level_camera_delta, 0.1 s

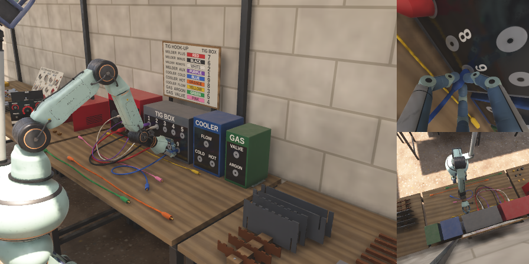R -127 713 1759, 58 53 61, 81 -42 -40, 12, tips 0 -16 145, 9 4 144, -15 8 145. Base. Camera 782, 0 33 94, 100 -1 0

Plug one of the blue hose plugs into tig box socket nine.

R509499509500500500488t499516492i492495494m518486488 B500500500
